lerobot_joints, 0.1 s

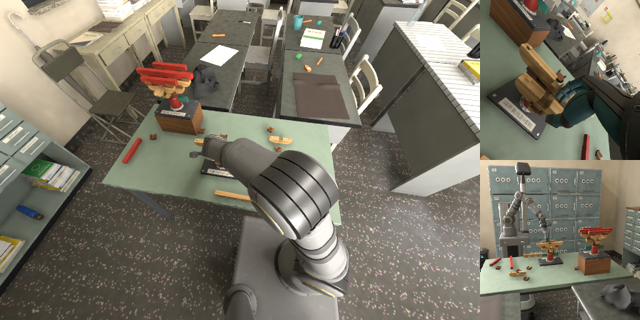R joints -77 23 -28 113 -40 27 84, 395 316 183, 1 1 -100, 100 4 1, 36, tips 12 15 104, 17 64 105, 4 64 105. Torso joints 584. Base. Head 10 57. Camera 8 172 763, 54 9 -84, 17 -98 0
{"j1.pos": -76.9, "j2.pos": 22.9, "j3.pos": -27.9, "j4.pos": 112.7, "j5.pos": -40.2, "j6.pos": 27.3, "j7.pos": 84.1, "grip.pos": 45, "thumb_x.pos": 11.9, "thumb_y.pos": 15.3, "thumb_z.pos": 104.4, "index_x.pos": 17.5, "index_y.pos": 63.5, "index_z.pos": 105.1, "middle_x.pos": 3.6, "middle_y.pos": 64.2, "middle_z.pos": 104.9, "t1.pos": 584.0, "forward.pos": 0.0, "left.pos": 0.0, "turn_left.pos": 0.0, "pan.pos": 10.0, "tilt.pos": 56.9}

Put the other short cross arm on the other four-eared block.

{"j1.pos": -74.6, "j2.pos": 17.4, "j3.pos": -27.0, "j4.pos": 112.3, "j5.pos": -38.2, "j6.pos": 31.2, "j7.pos": 77.8, "grip.pos": 45, "thumb_x.pos": 12.9, "thumb_y.pos": 15.2, "thumb_z.pos": 104.4, "index_x.pos": 17.5, "index_y.pos": 63.2, "index_z.pos": 105.2, "middle_x.pos": 3.7, "middle_y.pos": 64.7, "middle_z.pos": 104.9, "t1.pos": 584.0, "forward.pos": 0.0, "left.pos": -0.1, "turn_left.pos": 0.0, "pan.pos": 10.0, "tilt.pos": 56.9}
